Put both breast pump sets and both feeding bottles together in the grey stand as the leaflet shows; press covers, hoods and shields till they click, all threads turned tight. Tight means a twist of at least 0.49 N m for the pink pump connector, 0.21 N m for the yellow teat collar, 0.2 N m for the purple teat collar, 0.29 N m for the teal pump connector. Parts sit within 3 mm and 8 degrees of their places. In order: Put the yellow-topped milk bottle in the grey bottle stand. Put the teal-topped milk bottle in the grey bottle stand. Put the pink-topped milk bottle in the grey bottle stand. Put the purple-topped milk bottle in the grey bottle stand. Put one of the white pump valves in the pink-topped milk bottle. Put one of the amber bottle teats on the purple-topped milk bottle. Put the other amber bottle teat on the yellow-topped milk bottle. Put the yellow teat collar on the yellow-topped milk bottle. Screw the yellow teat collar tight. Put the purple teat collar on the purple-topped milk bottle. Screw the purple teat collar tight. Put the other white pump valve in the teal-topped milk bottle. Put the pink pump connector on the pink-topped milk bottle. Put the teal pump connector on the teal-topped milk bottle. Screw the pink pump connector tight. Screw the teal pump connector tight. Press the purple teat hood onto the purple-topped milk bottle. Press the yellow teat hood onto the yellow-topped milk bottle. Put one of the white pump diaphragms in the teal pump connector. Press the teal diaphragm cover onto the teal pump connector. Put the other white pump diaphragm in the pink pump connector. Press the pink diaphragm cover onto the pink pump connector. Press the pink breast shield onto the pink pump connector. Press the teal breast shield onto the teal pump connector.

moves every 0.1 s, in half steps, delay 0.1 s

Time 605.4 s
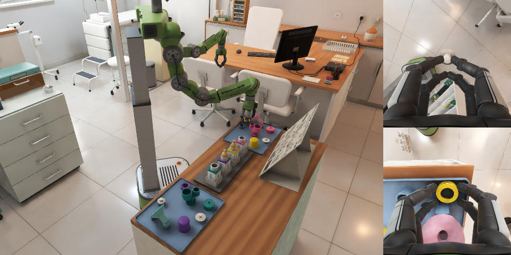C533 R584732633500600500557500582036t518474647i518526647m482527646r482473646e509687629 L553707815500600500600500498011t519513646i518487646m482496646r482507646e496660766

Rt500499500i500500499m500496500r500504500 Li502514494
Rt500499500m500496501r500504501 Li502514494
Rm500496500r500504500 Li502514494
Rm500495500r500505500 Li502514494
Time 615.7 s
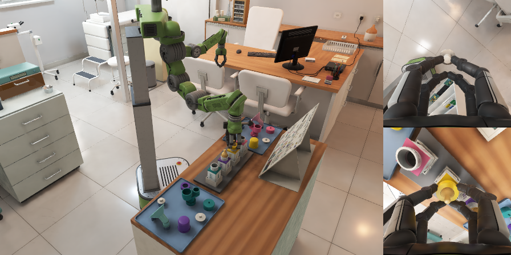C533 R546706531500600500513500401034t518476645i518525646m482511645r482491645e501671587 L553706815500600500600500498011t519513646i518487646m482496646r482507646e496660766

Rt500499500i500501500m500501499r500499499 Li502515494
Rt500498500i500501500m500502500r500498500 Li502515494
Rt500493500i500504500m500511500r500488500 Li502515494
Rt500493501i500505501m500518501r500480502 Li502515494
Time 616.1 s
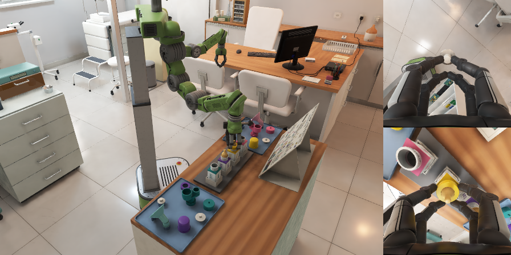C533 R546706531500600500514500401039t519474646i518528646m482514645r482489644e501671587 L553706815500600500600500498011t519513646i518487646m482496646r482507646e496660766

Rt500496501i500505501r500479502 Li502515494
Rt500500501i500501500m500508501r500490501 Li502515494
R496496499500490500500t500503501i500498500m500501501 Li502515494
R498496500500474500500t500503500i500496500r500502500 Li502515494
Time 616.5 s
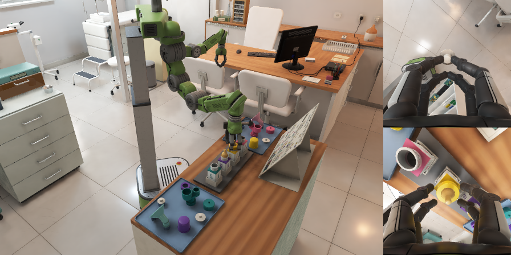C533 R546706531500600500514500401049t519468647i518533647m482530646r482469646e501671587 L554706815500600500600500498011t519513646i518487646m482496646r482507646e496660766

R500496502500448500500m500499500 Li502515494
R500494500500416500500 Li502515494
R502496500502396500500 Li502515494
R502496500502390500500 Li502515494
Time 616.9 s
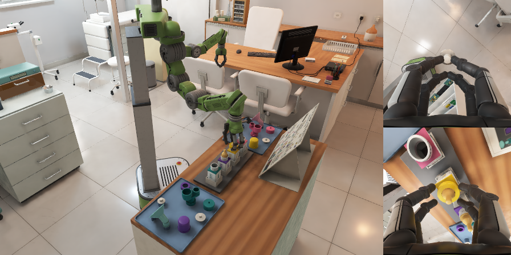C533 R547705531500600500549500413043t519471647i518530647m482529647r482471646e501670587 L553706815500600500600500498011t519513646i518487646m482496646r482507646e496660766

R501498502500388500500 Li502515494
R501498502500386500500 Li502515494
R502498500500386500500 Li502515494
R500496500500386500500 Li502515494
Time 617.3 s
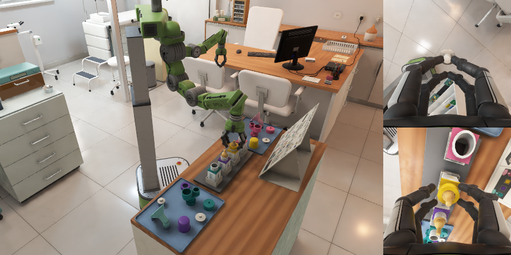C533 R548705531500600500598500478042t519471647i518529647m482529647r482471646e501666588 L553706815500600500600500498011t519513646i518487646m482496646r482507646e496660766

R500498500500388500500 Li502515494
R498498501500388500500 Li502515494
R498498501500386500500 Li502515494
R498498500500386500500 Li502515494
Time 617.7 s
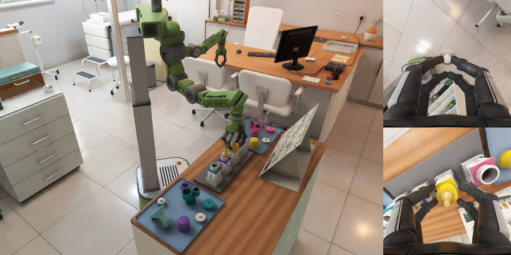C533 R548705531500600500581500558042t519471647i518529647m482529647r482471646e500662589 L553706815500600500600500498011t519513646i518487646m482496646r482507646e496660766

R498498500502386500500 Li502515493
R498498501500386500500 Li502515493
R498500501500388500500 Li502515494
R498500501500390500500 Li502515494
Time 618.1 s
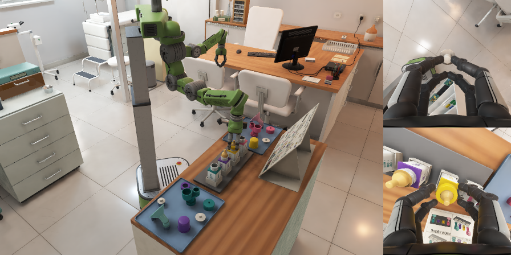C533 R548705531500600500511500599042t519471647i518529647m482529647r482471646e500658589 L553706815500600500600500498011t519513646i518487646m482496646r482507646e496660766

R498498500500404500500 Li502514494
R496500499500432500500 Li502515494
R498500500500460500500e499476504 Li502515494e502500500
Li502515494
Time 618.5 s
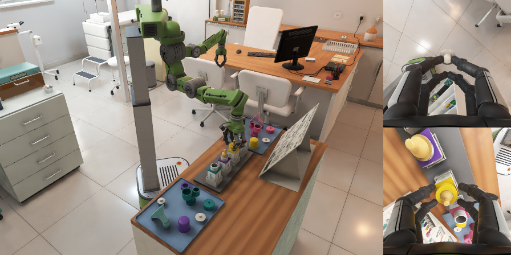C533 R548705531500600500446500584042t519471647i518529647m482529647r482471646e500654590 L553706815500600500600500498011t519513646i518487646m482496646r482507646e496660766

R498498501 Li502515494
R496500501500500500500 Li502515494
Li502515494
Li502515494
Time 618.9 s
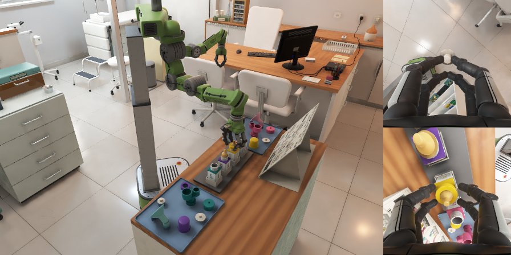C533 R548705531500600500440500580042t519471647i518529647m482529647r482471646e499652590 L553706815500600500600500498011t519513646i518487646m482496646r482507646e496660766

Rt500505500i500495500m500495500r500504500 Li502515494
Li502515494
Rt500505500i500495500m500495500r500504500 Li502515494
Rt500505500i500495500m500495500r500504500 Li502515494
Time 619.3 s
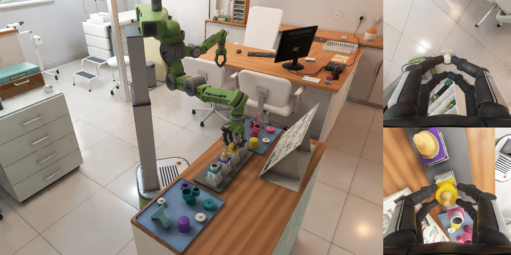C533 R548705531499600500440500580034t519475647i518525647m482525646r482474646e499652590 L553706815500600500600500498011t519513646i518487646m482496646r482507646e496660766

Rt500505500i500495500m500495500r500504500 Li502515494
Rt500505500i500495500m500495500r500504500 Li502515494
Rt500499500i500499500m500501500r500505500 Li502515494
Rt500513495i500482493m500482493r500517494 Li502515494
Rt500526488i500465482m500465482r500534483 Li502515494
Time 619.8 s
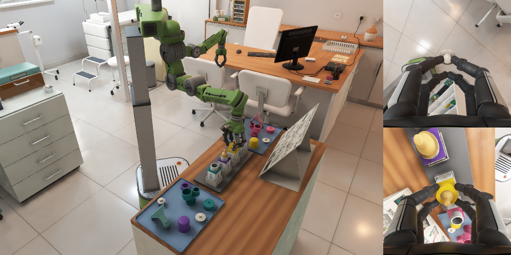C533 R548705531500600500440500580028t519478647i518522647m482522647r482477647e499652590 L553706815500600500600500498011t519513646i518487646m482496646r482507646e496660766

Rt500528487i500462479m500462480r500536481 Li502515494
R498498501500510500500t499523489i500467483m500467484r500532484 Li503515494
R498498501500526500500t499522490r500531485 Li503515494
R500500502500552500500i500468484m500469485 Li503515494
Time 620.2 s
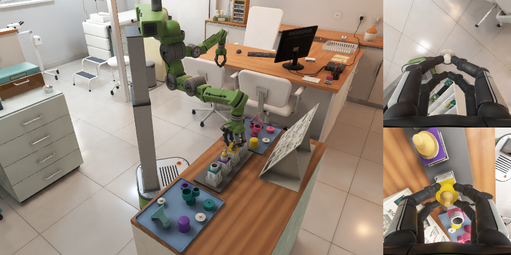C533 R548706531499600500442500581022t520481646i518519646m482519645r482480645e499652590 L554706815500600500600500498011t519513646i518487646m482496646r482507646e496660766

R500500502498582500500 Li503515494
R500500502498600500500 Li503515494
R498498500500608498500t498525487i500464480m500464481r500535481 Li503515494
R500498500500612498500t498528485i500460476m500461477r500539477 Li503515494
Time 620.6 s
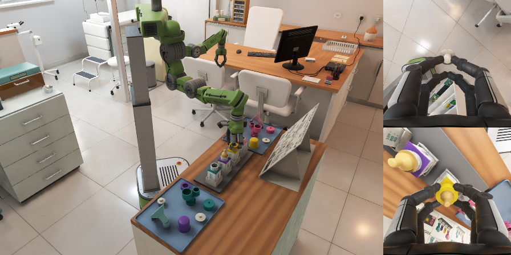C533 R548706531499600499492500600022t520481646i518519646m482519645r482480645e500656590 L553706815500600500600500498011t519513646i518487646m482496646r482507646e496660766

R500498500500612500500t498531483i500457473m500457474r500543474 Li503515494
R500498500500612500500t499531483m500457473 Li503515494
R498500500500612498500 Li503515494
R498500500500612498500 Li503515494
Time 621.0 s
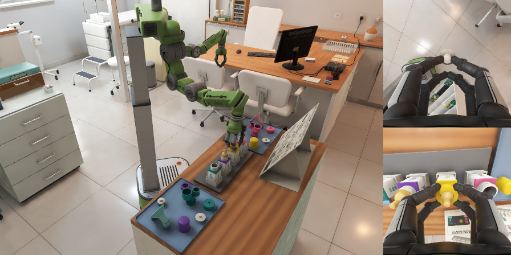C533 R549706531499600500568500573021t519482645i518519645m482519645r482480645e501660589 L553706815500600500600500498011t519513646i518487646m482496646r482507646e496660766

R498498500500612500500e505514495 Li503515494
R498498500500612500500 Li503515494
R498498500500612500500 Li503515494
R498498500500610500500 Li503515494
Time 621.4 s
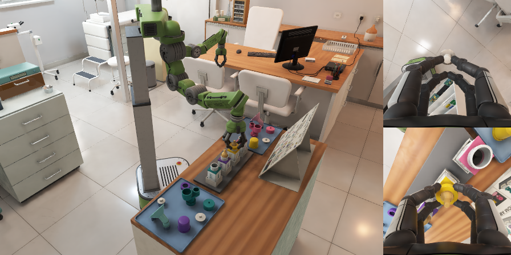C533 R549706531500600500600500499021t520482645i518519645m482519645r482480645e501664588 L553706815500600500600500498011t519513646i518487646m482496646r482507646e496661766

R498498500498610500500e502506499 Li503515494e502500500
R496498499498610500500e500500500 Li503515494
R496498501500610498500e500500500 Li503515494
R496500501500594498500e500502498 Li503515494
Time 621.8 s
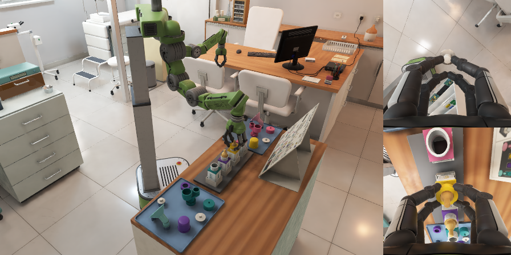C533 R549706531500600500568500427021t520482645i518519645m482519645r482480645e502666587 L553706815500600500600500498011t519513646i518487646m482496646r482507646e496661766

R498500501500568500500 Li503515494
R498500501500540500500 Li503515494
Rt498528486i501459476m501460477r501539477 Li503515494
Rt498522490i501467483m501467484r501532484 Li503515494
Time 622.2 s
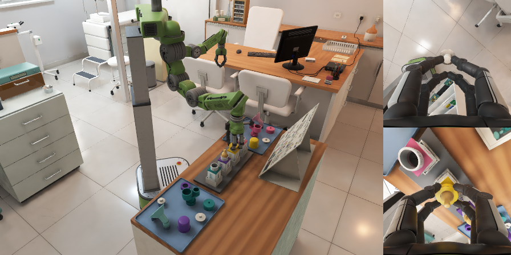C533 R548706531500600500522500402021t520482645i518519645m482519645r482481645e501667587 L553706815500600500600500498011t519513646i518487646m482496646r482507646e496661766

Ri501466482m501466482r501533483 Li503515494
Ri501467483m501467484r501532484 Li503515494
R498498500t499512496i501482494m501482494r501517494 Li503515494
Rt500501500i500499500m500499500r500501500 Li503515494
Rt500499500i500501500m500501500r500499500 Li503515494
Rt500499499i500501499 Li503515494
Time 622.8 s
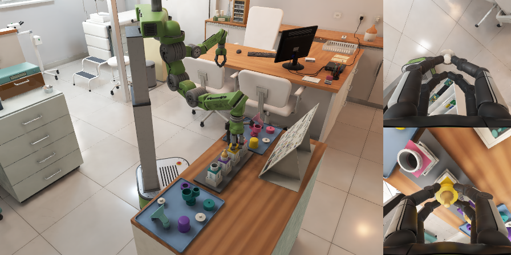C533 R548706531500600500521500402025t520480646i518520646m482521646r482479646e502667587 L553706815500600500600500498011t519513646i518487646m482496646r482507646e496661766

Rt500499499i500501499m500501499r500499499 Li503515494
Rt500498500i500502500m500502500r500499500 Li503515494
Rt499493500i500507500m500507500r500494500 Li503515494
Rt499492501i500508501m500508501r500492501 Li503515494
Rt499493501m500507501r500491501 Li503515494
Rt499498501i500503501m500503501r500497501 Li503515494
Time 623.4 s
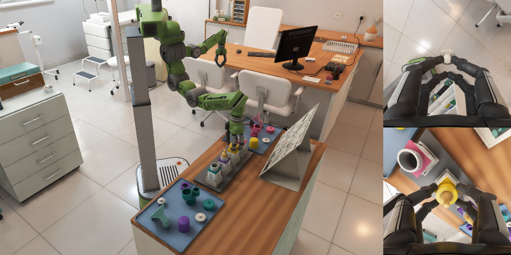C533 R548706531500600500521500402037t519473646i518527646m482526646r482473646e502667587 L553706815500600500600500498011t519513646i518487646m482496646r482507646e496661766

R498496501500492500500 Li503515494
R498496501500474500500r500502500 Li503515494
R498496501500446500500i500499500 Li503515494
R498496501500414500500 Li503515494
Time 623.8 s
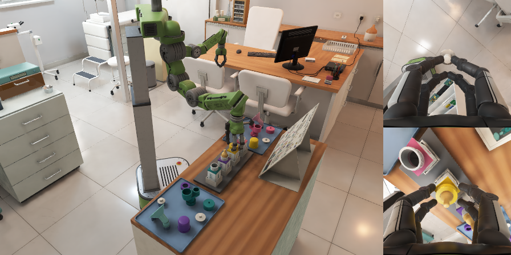C533 R548706531500600500529500404043t518471647i518530647m482530647r482470647e501666587 L553706815500600500600500498011t519513646i518487646m482496646r482507646e496661766

R498498501500396500500 Li503515494
R498498501500388500500 Li503515494
R498498501500384500500 Li503515494
R496498501500384500500 Li503515494
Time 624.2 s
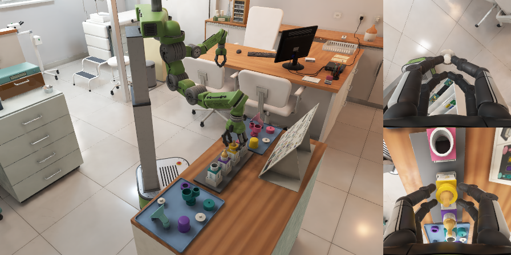C533 R548706531500600500584500446042t518471647i518529647m482529647r482471647e501663588 L553706815500600500600500498011t519513646i518487646m482496646r482507646e496661766

R496500501502384500500 Li503515494
R498498501502384500500 Li503515494
R498498500500384500500 Li503515494
R498498501500384500500 Li503515494
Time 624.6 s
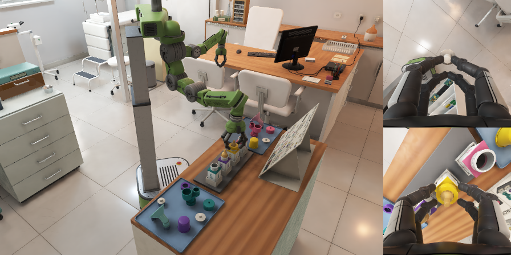C533 R548706531500600501596500529042t518471647i518529647m482529647r482471647e500659588 L553706815500600500600500498011t519513646i518487646m482496646r482507646e496661766

R498500501500384500500 Li503515494
R498498501500384500500 Li503515494
R498498500500386500500 Li503515494
R498498500500384500500 Li503515494
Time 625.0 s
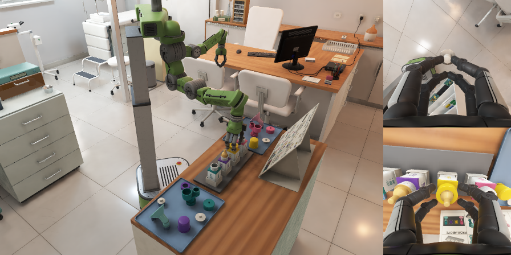C533 R548706531500600500541500591042t518471647i518529647m482529647r482471647e500656589 L553706815500600500600500498011t519513646i518487646m482496646r482507646e496661766

R498498500500386500500 Li503515494
R498500501500388500500 Li503515494
R498502501500404500500 Li503515494
R498500501500430500500e502502500 Li503515494
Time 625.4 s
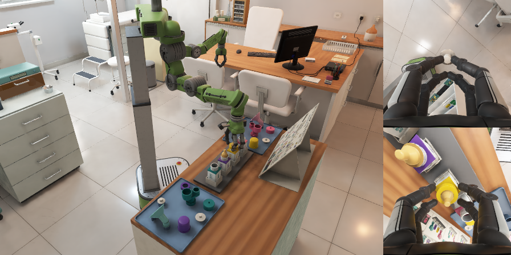C533 R548706531500600500459500591042t518471647i518529647m482529647r482471647e499652590 L553706815500600500600500498011t519513646i518487646m482496646r482507646e496661766

R498500500500458500500e502508500 Li503515494e500494500
R498498500 Li503515494
Li503515494
R498500501500500500500 Li503515494
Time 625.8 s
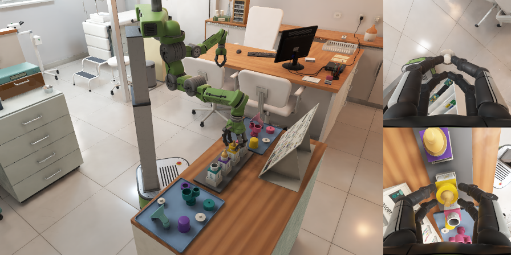C533 R548706531500600500430500571042t518471647i518529647m482529647r482471647e500652590 L554706815500600500600500498011t519513646i518487646m482496646r482507646e496660766

Li503515494
Li503515494
Rt500505500i500494500m500494500r500505500 Li503515494
Li503515494
Rt500505500r500505500 Li503515494
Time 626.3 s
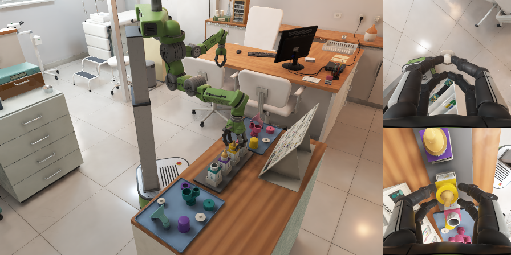C533 R548706531499600500430500571040t518472647i518528647m482529647r482472647e500652590 L553706815500600500600500498011t519513646i518487646m482496646r482507646e496660766

Rt500505500i500494500m500494500r500505500 Li503515494
Rt500505500i500494500m500494500r500505500 Li503515494
Rt500501500i500499500r500505500 Li503515494
Rt500502499i500497499m500498499r500501500 Li503515494
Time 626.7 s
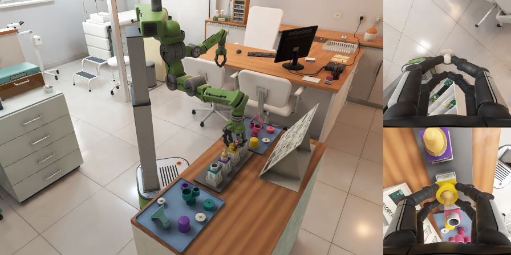C533 R548706531499600500430500571029t518477647i518523647m482522647r482477647e500652590 L553706815500600500600500498011t519513646i518487646m482496646r482507646e496660766

Rt500515494i500479492m500480492r500519493 Li503515494
Rt500527488i500463481m500464482r500534483 Li503515494
Rm500465482r500534482 Li503515494
R496498499500510500500m500467483r500533483 Li503514494
R496498501500528500500t499526488i500463481m500466482r500534483 Li503514494
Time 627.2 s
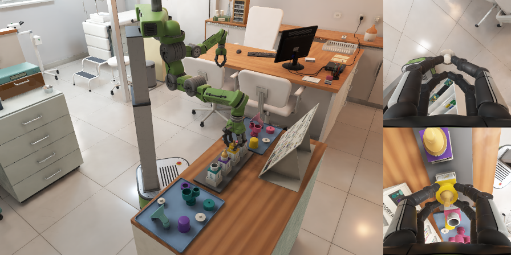C533 R548706531499600500430499572025t519479646i518520646m482518646r482481645e500652590 L553706815500600500600500498011t519513646i518487646m482496646r482507646e496660766

R498498501499554498500i500464482m500468483r500532484 Li503515494
R498500501499584498500t499525489i500465483m500469485r500531485 Li503515494
R498500500500606500500m500469484 Li503515494
R498500500500614500500t499528487i500461479m500465481r500535481 Li503514494
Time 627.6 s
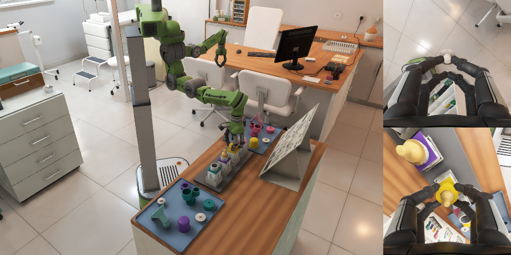C533 R548706531500600500471500596025t519480646i518520646m482518646r482481645e499655590 L553706815500600500600500498011t519513646i518487646m482496646r482507646e496660766

R500500500500616500500t499531484i500457475m500461477r500539477 Li503514494
R498500501500616500500t499534482i500454471m500457473r500542474 Li503515494
R498500501500616500500 Li503515494
R498498501500616498500t498533482 Li503515494
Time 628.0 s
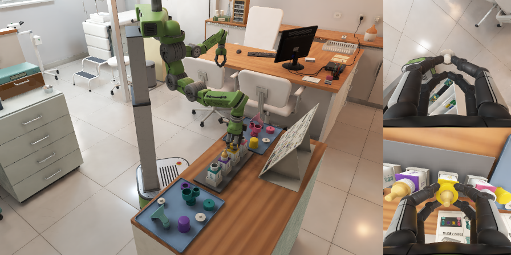C533 R548706531499600500553500585024t520480646i518520646m482518646r482481645e500659589 L554706815500600500600500498011t519513646i518487646m482496646r482507646e496660766

R498498501500616498500 Li503514494
R498500501500616500500 Li503514494
R498500501500618500500 Li503514494
R498500501500616500500 Li503515494
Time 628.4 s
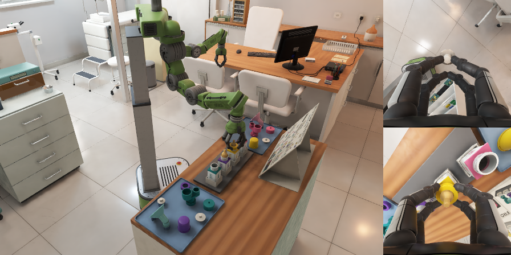C533 R548707531500600500599500515024t520480646i518520646m482518646r482482645e501664588 L553706815500600500600500498011t519513646i518487646m482496646r482507646e496660766

R498500501500614500500e502508499 Li503515494e502500500
R498500501500614500500e502502499 Li503514494
R498498501500596500500e500502498 Li503514494
R498498501500566498500 Li503514494
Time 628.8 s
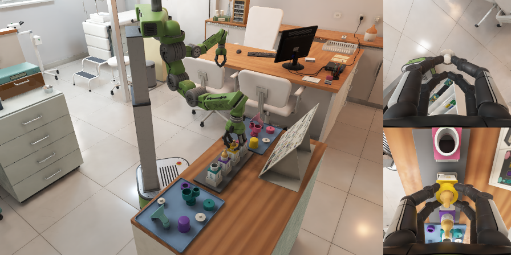C533 R548707531500600500577500437024t520480646i518520646m482518646r482482645e501667587 L553706815500600500600500498011t519513646i518487646m482496646r482507646e496660766

R500498502500546498500e500498502 Li503515494e502500500
R500498502500540500500t498530484i501458475m501461477r501538477 Li503515494
R500500502500540500500t498533482i501454471m501458473r501542474 Li503514494
R500498502500540500500i501454471m501458473r501542474 Li503514494
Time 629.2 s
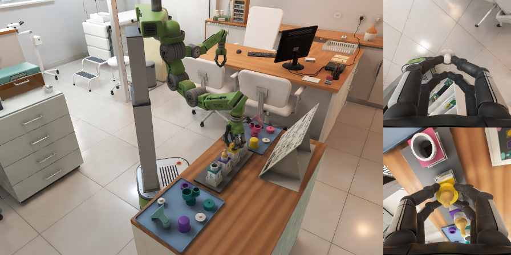C533 R548707531500600500551500414024t519480646i518520646m482518646r482482645e501667587 L553706815500600500600500498011t519513646i518487646m482496646r482507646e496661766

R500498502500540500500i501454471m501458473r501542474 Li503514494
R500498500500540500500i501454471m501458473r501541474 Li503515494
R498498501500532498500i501454471m501458473r501541474e500500500 Li503515494e502502500
R498498501500518498500i501454471m501457473r501541474 Li503514494
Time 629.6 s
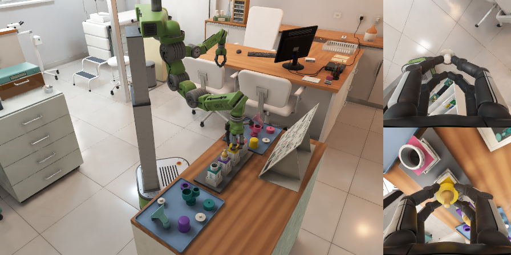C533 R548707531500600500525500403024t519480646i518520646m482519646r482482645e502668587 L553706815500600500600500498011t519513646i518487646m482496646r482507646e496661766

Ri501455471m501456472r501542474 Li503514494
Ri501455471m501456472r501542474 Li503514494
Ri501455471m501456472r501542474 Li503514494
Rt499518493i501474489m501475489r501523490 Li503514494
Rt500499500i500499500m500499500r500501500 Li503514494
Ri500501500m500501500r500499500 Li503514494
R500500502t500499500i500501500m500501500r500499500 Li503514494
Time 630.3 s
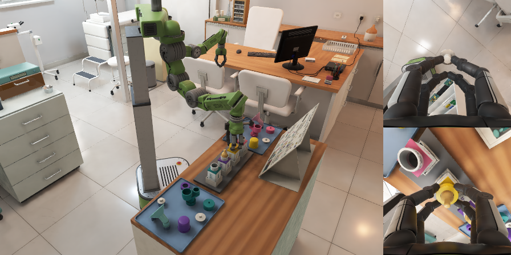C533 R548707531500600500522500402027t519478646i518521647m482521646r482480646e501668587 L553706815500600500600500498011t519513646i518487646m482496646r482507646e496661766

Rt500499500i500501500m500500499r500499500 Li503514494
Rt500498500i500502500m500501500r500498500 Li503514494
Rt500491500i500509500m500508500r500490500 Li503514494
Ri500511500m500510500r500488500 Li503514494
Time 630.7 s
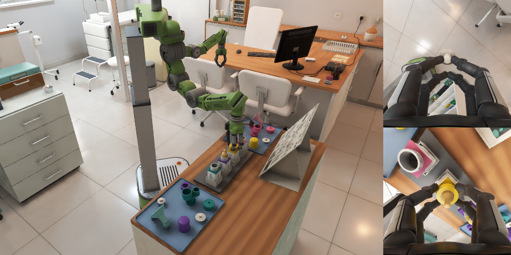C533 R548707531500600500521500402031t519476646i518523647m482523646r482478646e501668587 L553706815500600500600500498011t519513646i518487646m482496646r482507646e496661766

Rt500494500r500489500 Li503514494
Ri500503500m500504500r500496500 Li503514494
R496490499 Li503514494
R496474499500498500500m500499500 Li503514494
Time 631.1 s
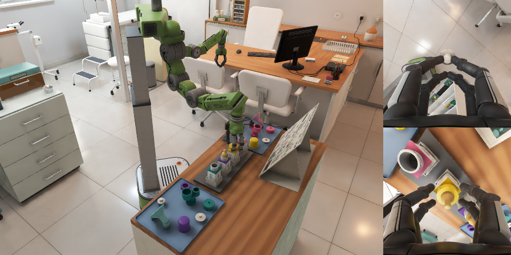C533 R548707531500600500520500402048t519469646i518533647m482532646r482467646e501668587 L553706815500600500600500498011t519513646i518487646m482496646r482507646e496661766

R490456500500490500500 Li503514494
R480440499500478500500 Li503514494
R456444495500456500500 Li503514494
R428464490500428500500 Li503514494
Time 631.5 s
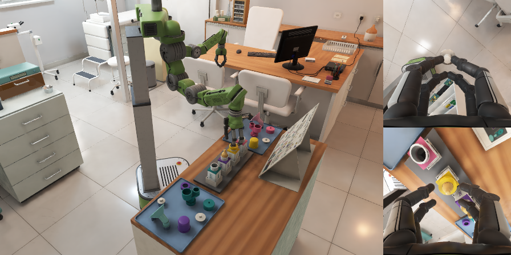C533 R546697531500600500532500405047t519469646i518532647m482532646r482468646e501662587 L554706815500600500600500498011t519513646i518487646m482496646r482507646e496661766

R412486488500410502500 Li503514494
R412496488501402502500 Li503514494
R419502484501400502500 Li503514494
R427508478501398502500 Li503514494
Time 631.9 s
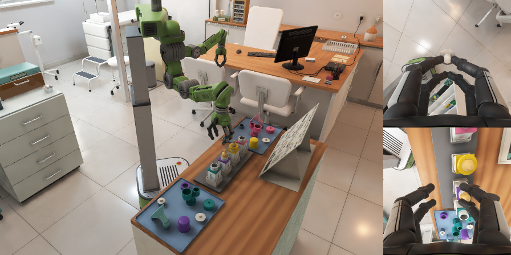C533 R528694528501600500583499445047t519469646i518532647m482532646r482468646e491656590 L553706815500600500600500498011t519513646i518487646m482496646r482507646e496661766

R437514472501398502500 Li503514494
R443520465500398502500 Li503514494
R445522464500400500500 Li503514494
R445522464500400500500 Li503514494
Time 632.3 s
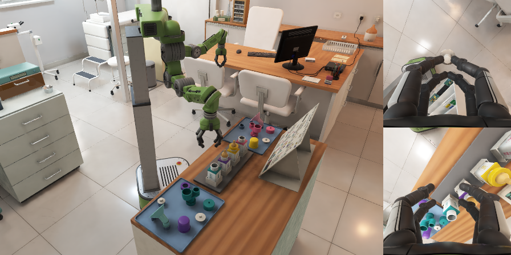C533 R515697522500600500599500517047t519469646i518532647m482532646r482468646e486654590 L553706815500600500600500498011t519513646i518487646m482496646r482507646e496661766

R448522462500398502500 Li503514494
R448522462500398502500e486502480 Li503514494
R450522461498400500500e487508476 Li503514494
R454526460500400500500e488504474 Li503514494
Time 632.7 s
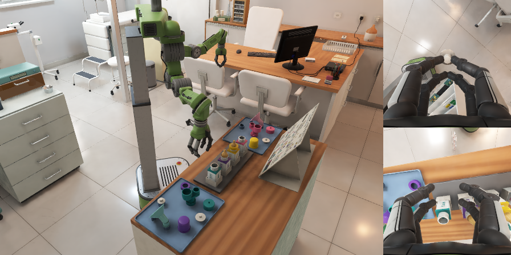C533 R504702513500600501561500579047t519469646i518532647m482532646r482468646e482652586 L553706815500600500600500498011t519513646i518487646m482496646r482507646e496661766

R458530454500398500500 Li503514494
R463534450498398500500e493502463 Li503514494
R468538445498400500500e494514459 Li503514494e500492498
R469542441498400500500e496512451 Li503514494
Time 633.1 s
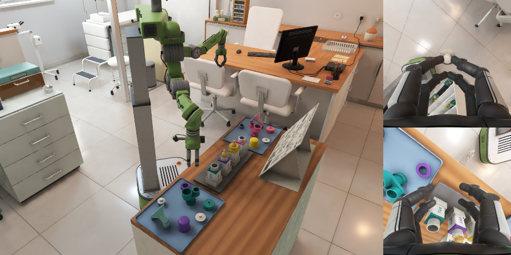C533 R496709503500600501491499600047t519469646i518532647m482532646r482468646e480652579 L553706815500600500600500498011t519513646i518487646m482496646r482507646e496662766

R470542437498402500500 Li503514494
R470546437498408500500 Li503514494
R476536447496426499500 Li503514494
R482526465496452499500 Li503514494
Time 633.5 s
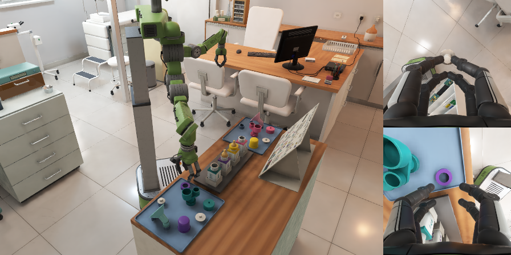C533 R491719490500600501429499571047t519469646i518532647m482532646r482468646e479651566 L553706814500600500600500498011t519513646i518487646m482496646r482507646e496661766

R488514481496474499500 Li503514494
Re499526496 Li503514494
R498498500498498500500 Li503514494
Li503514494
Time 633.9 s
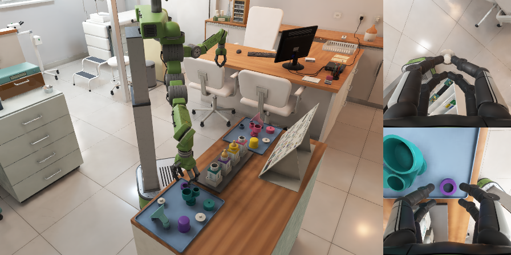C533 R489722486500600500418500558047t519469646i518532647m482532646r482468646e478651562 L553706814500600500600500498011t519513646i518487646m482496646r482507646e496661766

Li503514494
R498502501 Li503514494
R495508503 Li503514494
R495516503 Li503514494
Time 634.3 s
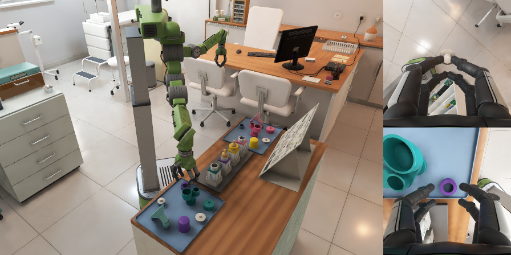C533 R489722486500600500418500558047t519469646i518532647m482532646r482468646e478652562 L553706814500600500600500498011t519513646i518487646m482496646r482507646e496661766

R495526503 Li503514494
R497532503 Li503514494
R498532501 Li503514494
R498528501 Li503514494
